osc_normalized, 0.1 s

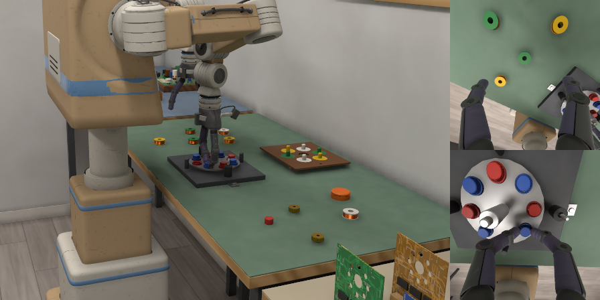R 267 -35 45, 0 0 -100, 0 -100 0, 17, tips 0 -16 146, 0 17 147. L 321 259 117, 0 0 -100, 57 -82 0, 126, tips 0 75 146, 0 -74 146. Base. Camera -310 -1436 543, 39 87 -30, 92 -40 3

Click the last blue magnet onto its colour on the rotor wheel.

[0.000, 0.000, -0.005, 0.000, 0.000, 0.000, 0.63, 0.000, -0.008, 0.001, 0.000, 0.007, 0.001, 0.000, 0.000, 0.000, 0.000, 0.000, 0.000, -1.00, 0.000, 0.000, 0.000, 0.000, 0.000, 0.000, 0.000, 0.000, 0.000]
